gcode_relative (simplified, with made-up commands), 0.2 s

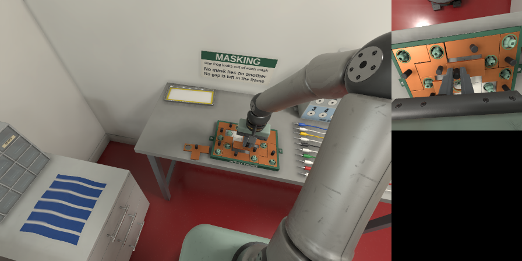R 472 53 61, 0 0 -100, 5 100 0, 12. Camera 6 166 703, 60 13 -79, 22 -98 0

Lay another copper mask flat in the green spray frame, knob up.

G91 G1 X0.7 Y0.3 Z-14.4 A0.0 B0.0 C0.0 S0.0
